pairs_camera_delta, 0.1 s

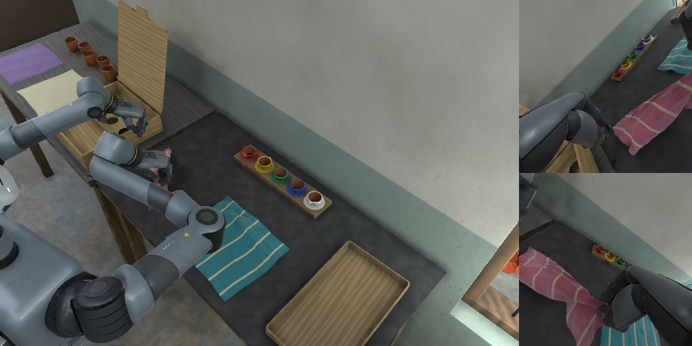R -311 14 1326, -1 68 73, 88 -35 33, 0, tips 19 39 121, 24 53 126, 6 46 124, -13 47 121. L -411 -136 1456, 0 68 73, -89 33 -32, 0, tips 14 -49 122, 24 -48 124, 6 -51 126, -13 -48 121. Base. Camera 1945, 0 -68 -73

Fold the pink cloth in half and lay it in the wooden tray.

R: position x=-25 y=+14 z=-40 rotation rx=-1.2 ry=+4.4 rz=+4.8 thumb thumb_x=+3 thumb_y=+28 thumb_z=-16 index index_x=-3 index_y=-29 index_z=-15 middle middle_x=+0 middle_y=-11 middle_z=-6 ring ring_x=+0 ring_y=+0 ring_z=+0 | L: position x=-7 y=+3 z=-25 rotation rx=-0.2 ry=+4.1 rz=+4.4 grip=+1 thumb thumb_x=+3 thumb_y=+7 thumb_z=+2 index index_x=+0 index_y=-3 index_z=+0 middle middle_x=+0 middle_y=+0 middle_z=-2 ring ring_x=+0 ring_y=-4 ring_z=+0 | base forward=+0 left=+0 turn_left=+0.0
